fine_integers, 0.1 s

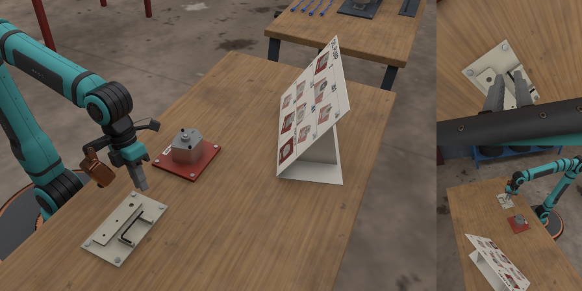R 510 8 98, 34 -5 -94, 92 -17 34, 17. Camera 1056 -419 815, -44 61 -66, 81 59 1
51021,760,9823,21984,18318,3328,1682

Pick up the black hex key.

51164,-5401,8726,19297,19972,4778,1682
